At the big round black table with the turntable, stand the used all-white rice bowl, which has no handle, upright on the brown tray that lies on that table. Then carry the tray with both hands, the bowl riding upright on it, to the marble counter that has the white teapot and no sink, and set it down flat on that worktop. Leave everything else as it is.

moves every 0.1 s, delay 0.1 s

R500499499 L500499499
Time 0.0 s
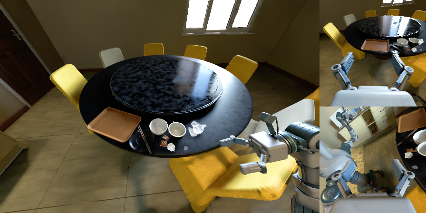C543 R553587283406532488503544590096e633633250 L399575259515524596598509482096e364634185 E490543

R500497498 L501497498
R501493498e499495500 L501492498e500495498
R501488497501500500500e499490499 L500487497501500500500e501490497
R501483496e498485498 L500483496e501487496
R500480498e498482498 L501480497e501482495
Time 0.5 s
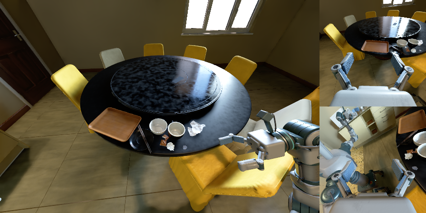C543 R553587286406532488503543590096e632634253 L398575261515523596598509482096e363635188 E490543

R501476499e497478499 L501476498e501477493
R501473498501500500500e496476500 L500473498501500500500e500473491
R500473498e496477501 L500473498e500473491
R500478499e497480499 L500478499e501478494
R500479499e497480498 L500478499e501478494
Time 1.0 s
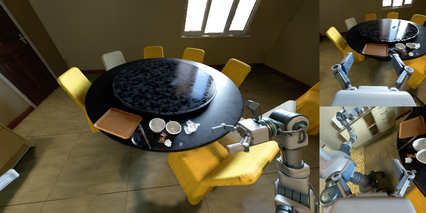C543 R550587298406532488503542591096e629635265 L396576273515522596598509482096e361635197 E490543

R501479499e497480498 L501479498e501479495
R501479499e497480498 L501479498e501479495
R500479500e497479498 L500479499e501478495
R500479499e497480498 L500479499e501478495
R500480499e498481498 L500480499e501480496
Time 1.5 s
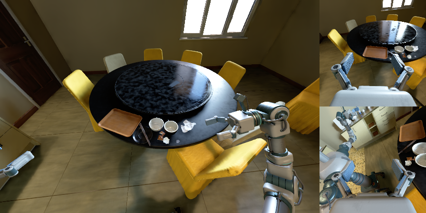C543 R548589310406532488503542591096e626636275 L394578285515522596598509482096e360637205 E490543

R500481499e498481498 L500480499e501479496
R500481500e497482499 L500481499e501480496
R501480499e497481499 L500480499e501479496
R501480499e498481498 L501480499500500500500e501479496
R500479499e497480499 L501479499e501477495
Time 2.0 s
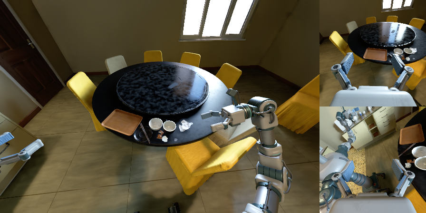C543 R547590320406532489503542591096e623637284 L392579295515522596598509482096e359637213 E490543

R500479499499500500500e497479499 L500479499e501477495
R500480499e498479498 L500480499e501479497
R501480500e498480498 L500480500e501479497
R501479500e497479499 L500478500e500476496
R500479500e498479499 L500479499e500476496
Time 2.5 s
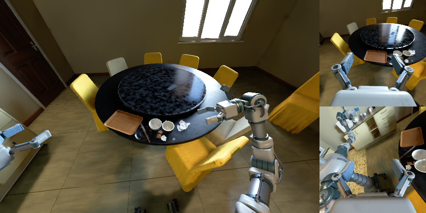C543 R545591329406531488503543590096e621637291 L391580304515522596598509482096e358637219 E490543

R500482499e498482499 L501482499499500500500e500481497
R501481499e498481499 L501481499e501479497
R501478500e498478499 L500478499e501477496
R500478499e498478500 L500478499e500477496
R500481499e498481500 L500481500e500479496
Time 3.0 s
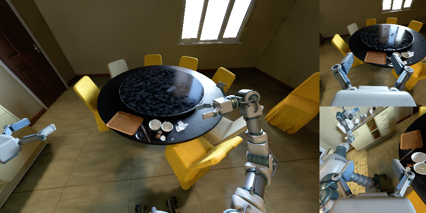C543 R544592336406532488503543590096e619637297 L389581311515524596598509482096e357636223 E490543

R500485500499500500500e498484499 L500485500e501484498
R500488500e500485497 L500488499e502489500
R500492499e500490498 L501492499e501493500
hold
hold
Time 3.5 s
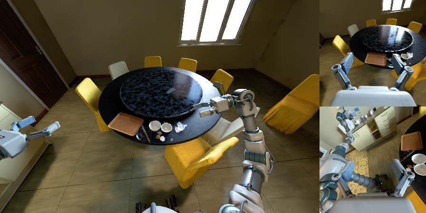C543 R543594340406532488503544590096e618637299 L389583315515524596598509482096e357637226 E490543

hold
hold
hold
hold
R501498499 B502504498
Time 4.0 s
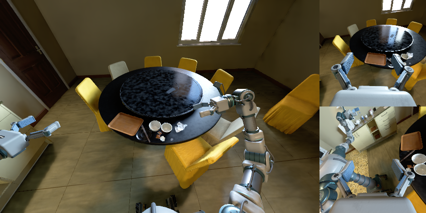C543 R543594340406532488503544590096e618636299 L389583315515524596598509482096e357636226 E490543

B504510495
B507517492
B510523489
B513529485
B515535482
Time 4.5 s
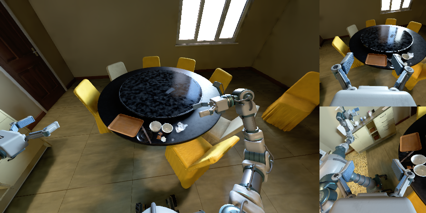C543 R542594340406531488503544590096e617636299 L387582315515524596598510482096e356637225 E490543

B517540480
B520545477
B522548475
B524552473
L500499499 B526556470
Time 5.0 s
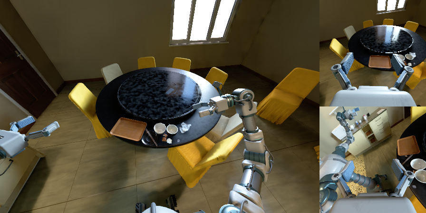C543 R542594340406531488503544590096e619636300 L388583315515524596598509482096e359637224 E490543

B527559469
B528562469
L499499498500500500500 B530564467
B530565466
B530565466
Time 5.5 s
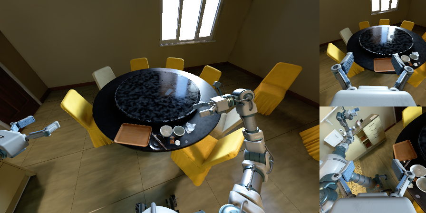C543 R543594340406531488503544590096e620636300 L388583315515524596598509482096e360636223 E490543

B530564467
B530564467
B529563468
B528560469
B526557470
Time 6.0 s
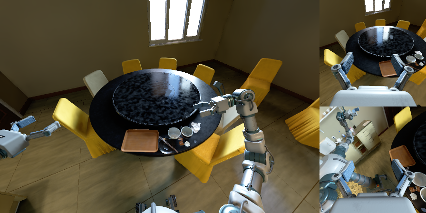C543 R543594340406532488503544590096e619636299 L389583315515524596598509482096e357636226 E490543

B524554472
B523551474
B521546476
B519542479
B516536482
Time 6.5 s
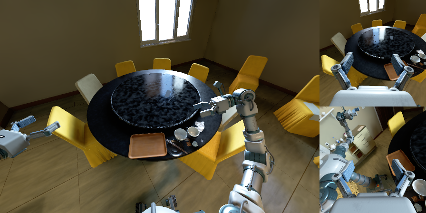C543 R544594340406532488503544590096e622636299 L390583315515524596598509482096e360636224 E490543

B513531484
B511525487
B508518490
B505512494
B502506497
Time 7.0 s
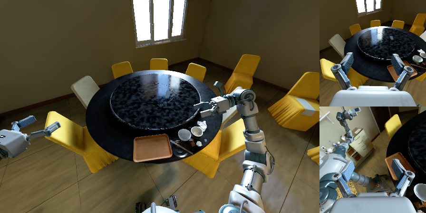C543 R545594340406532488503544590096e622636299 L390583315515524596598509482096e359635225 E490543

hold
hold
hold
hold
hold
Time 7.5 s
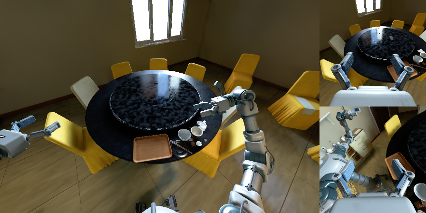C543 R544594340406531488503544590096e618636299 L389583315515524596598509482096e356636226 E490543

hold
hold
hold
hold
R500507501501503498460 L503509503498499499460
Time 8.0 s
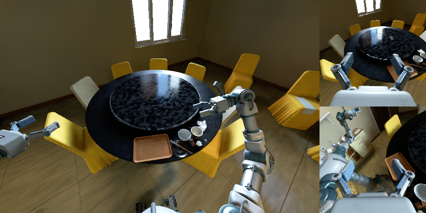C543 R543594340406532488503544590096e619636299 L389583315515524596598509482096e357636226 E490543

R500517503501506496460 L506521509496499497460
R500526506501509494460 L508532515494499495460
R500533508502511493460 L511539518493498494460
R500537509503513491469 L513543519492497494463
R500538509503513491500 L514544519492497494500
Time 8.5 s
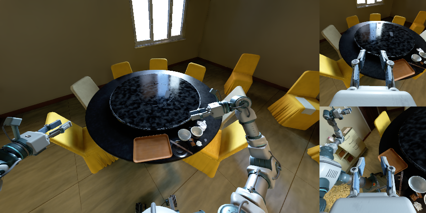C543 R543607343409541503521540589037e623638292 L393599323515532594599500485035e358641227 E490543

R500539509502513491500 L514545518492498495500
R500538509502513491500 L514545517493498495500
R500538509503514491500 L515545516493498495500
R500539509503514491500 L516545514493498495500
R500538509502513491500 L518545513494498495500
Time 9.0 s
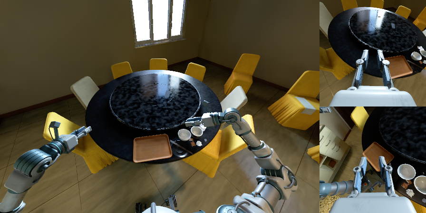C543 R542630349421555527549530582034e630638281 L401625333515544589599488490024e360649230 E490543

R500538509502513491500 L519546512493498495500
R500538509503514491500 L519545511493498495500
R500539509503514491500 L520545509494498495500
R500538509502514491500 L521545507494498495500
R500538509502514491500 L522545506493498495500
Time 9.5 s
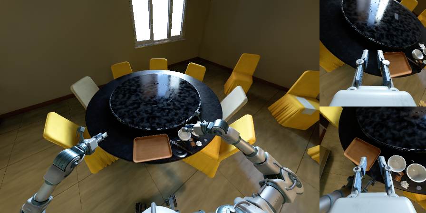C543 R542652354440565547571517568034e632639278 L411651339516553584597477496024e366662235 E490543

R500538509503514490500 L523545504493498495500
R500539508503513490500 L523545503493498495500
R501537508503513491500 L523544501493498495500
R501537508503514491500 L524544499493498495500
R500538508502514491500 L525545498493498494500
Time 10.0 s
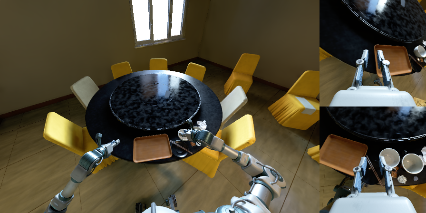C543 R541674359465570562588501548034e627649282 L424676342518562576595468503024e376675238 E490543

R500537508502514491500 L524544497493498494500
R500537508502513491500 L524543495493498494500
R500533507503512491500 L523539495493498495500
R500525505502509493500 L518530495494499496500
R501517503501507495500 L512521496496499497500
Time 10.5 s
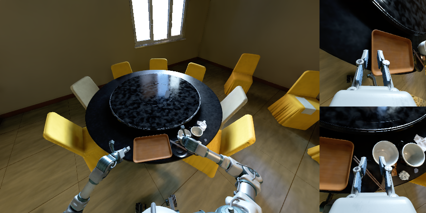C543 R541694364492571570595485527034e615665286 L437700340522569569591459511024e387687237 E490543

R501508501 L506510497498499498500
hold
L500498499
R499499499
hold
hold
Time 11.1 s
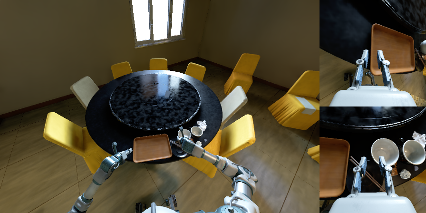C543 R541697365497571571596482522034e612669287 L440704339523571567590458513024e390690236 E490543

R500497498 L499498498
L499497498
hold
hold
hold
R499506505 L502506504
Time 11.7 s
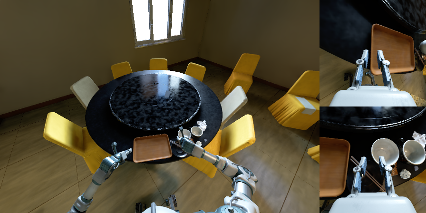C543 R541697365497571571596482522034e612669287 L439704339523571567590458513024e390690236 E490543

R498514512 L505514510
R498520517 L506520514
R499520519e492502507 L506521516
R499518518501500500500e494496511 L506519516
R500515516e495494511 L506515514
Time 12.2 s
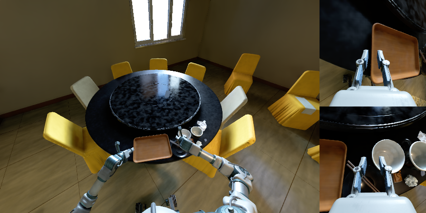C543 R540705372497571570596482522034e608671289 L442712345523571567590458513024e395692239 E490543

R500512512e495496509 L504511511
R500508508e495498506 L503508508
R500503504e497499504
L501499500
L500498499
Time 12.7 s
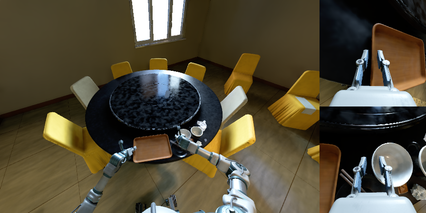C543 R540712378497571571596482522034e606669292 L444719351523571567590458513024e399694242 E490543

hold
R499499499500500500466 L499498499500500500476
hold
hold
R500498499
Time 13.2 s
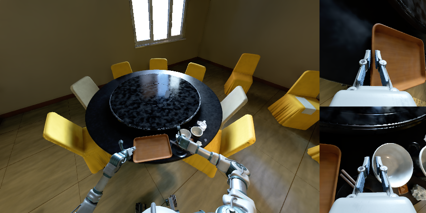C543 R540712378497571571596482522008e606669292 L444718351523571567590458513007e399694243 E490543

hold
hold
hold
hold
R497486498 L494499498
R493473497 L488499497
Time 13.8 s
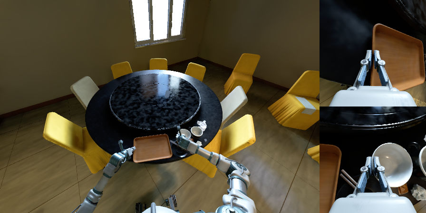C543 R540712378497571571596482522006e606669292 L444718351524571567589457514006e399694242 E490543

R487463495 L484498497
R480461493500498500500 L484498496
R468470488500496500500 L484499497
R456483483500494499500 L484499497
R449492480501493499500 L485499497
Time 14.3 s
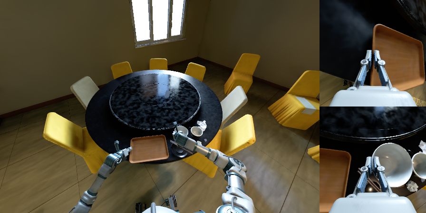C543 R528696374494571570595482526006e603666297 L436718350524570567589457513006e394692240 E490543

R448497479501492500500 L486499497
R448499479500492500500e469509512 L491498498
R449499479500492500500e468506512
R448499479500491500500e467502514 L499498499
R449500479500491500500e468498515
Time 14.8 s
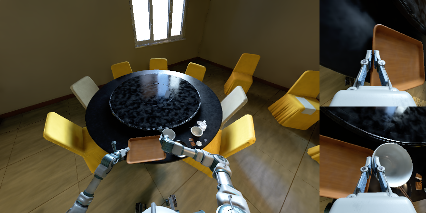C543 R501695363484571569590482539006e587672304 L432718349524570567589457513006e392690238 E490543

R449499479500492500500e466495515
R450498479500492500500e465495513
R450498479500492500500e463496511
R451500479500492500500e463497508
R456506481500492500500e467495507
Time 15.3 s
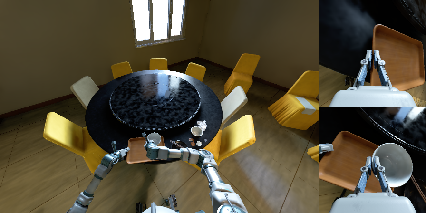C543 R473696352474571566583481553006e568670312 L432718349524570567589457513006e392690238 E490543

R464513484500494501500e474494506
R480518491500497501500e487493505
R495519497e497492505
R502511499500499500500e502495503
R503503500e501498501
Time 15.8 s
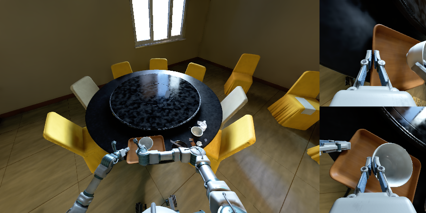C543 R460705346469571564579482559006e557667315 L432718349524570567589457513006e392690238 E490543

hold
hold
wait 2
R502497499 L502499499
R503497499 L503499499
hold
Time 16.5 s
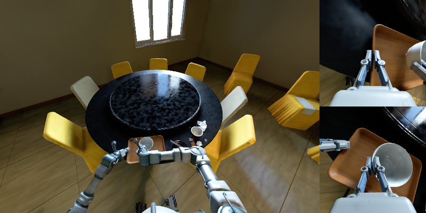C543 R461705347469571563579482559006e558666315 L433719349524570567589457513006e392690238 E490543

hold
hold
R499505495502500500500e495488507
R497512491504500500500e490476513
R499513493e490478511
R501510497501500499500e493486507
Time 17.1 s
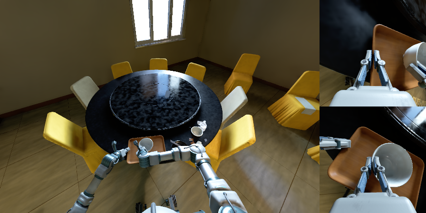C543 R460708345469569565579480558006e556661318 L433719349524570567589457513006e392690238 E490543

R501505498e495494503
R501500499e497498501
Re499499500
hold
R501499499501500501518
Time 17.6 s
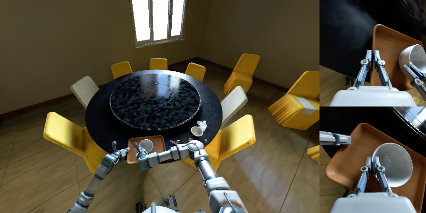C543 R460711344470569566579479558006e554657319 L433719349524570567589457513006e393690238 E490543

hold
R501499499500500500500
hold
hold
hold
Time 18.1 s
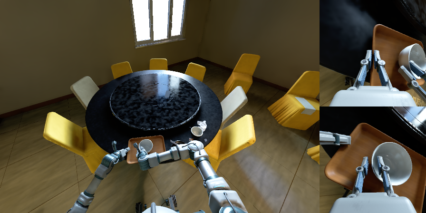C543 R460712344469568566579479558024e554658319 L433719349524570567589457513006e393690238 E490543

R501497499
R503488495
R506478490
R508470485
R511465484500501501500
R520468488498504504500e518488505
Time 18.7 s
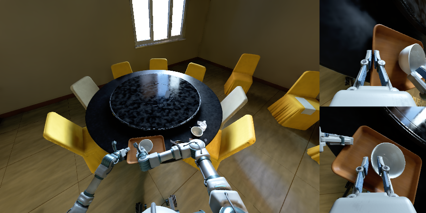C543 R462704340469568566579479558024e556655321 L433719349524570567589457513006e392690238 E490543

R530476493495506507500e530491502
R537487501493508510500e540499496
R539497507493510512500e544504491
R539501509493511512500
R539501509493510512500
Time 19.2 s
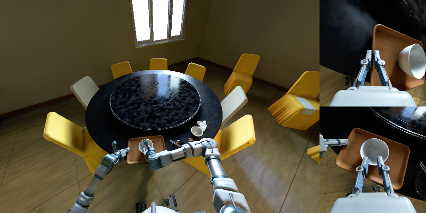C543 R479694339467570563588499548024e579653318 L433719349524570567589457513006e392690238 E490543

R539504508493510512500
R540506509493510512500
R540508509493510512500e543498478
R541511509493510512500e541496476
R541516509493509511500e540498473
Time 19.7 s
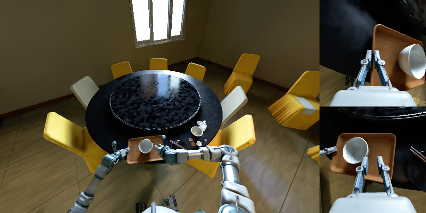C543 R498697344463571560592523530024e598654309 L432719349524570567589457513006e392690238 E490543

R539518509493508510500e534498474
R532516507495507508500e525498479
R522511504497505506500e516498485
R511505502498503503500
hold
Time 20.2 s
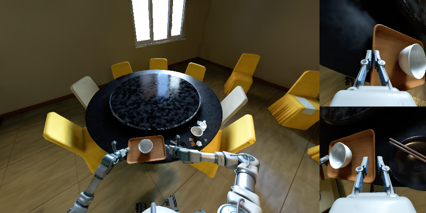C543 R516705348459570558590542514024e614652297 L432718349524570567589457513006e392690238 E490543

R500499499500500500500
hold
R500500500
R497506503
R493512506
